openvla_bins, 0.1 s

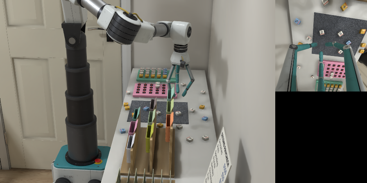R 186 7 1836, 0 91 41, -89 -19 42, 34, tips 0 -23 200, 20 12 200, -20 12 200. Base. Camera 853, 0 -91 -41

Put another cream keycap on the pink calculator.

135 137 111 128 142 134 50 128 128 128 128 128 128 128 128 128 128 128 128
